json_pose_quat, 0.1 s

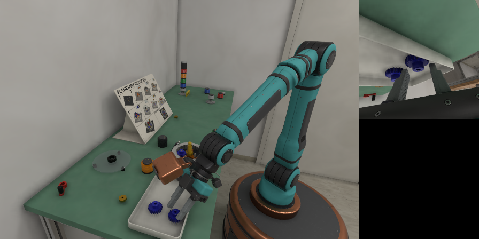R 433 578 36, 36 54 -76, -84 55 0, 40. Camera 281 969 537, 32 -85 -42, -93 -37 4
{"arm": {"position": [0.433, 0.578, 0.036], "rotation": [0.304, -0.446, 0.826, 0.163], "gripper": 0.040}}

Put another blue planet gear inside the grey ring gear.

{"arm": {"position": [0.433, 0.578, 0.035], "gripper": 0.028}}
